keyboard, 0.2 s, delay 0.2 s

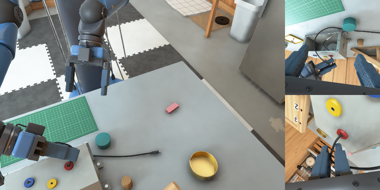R -172 478 243, 83 56 5, -50 70 51, 14. L -167 459 436, -10 69 -72, 99 0 -14, 94. Camera 616, -1 74 67, 100 1 0

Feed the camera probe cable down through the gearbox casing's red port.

R> x4
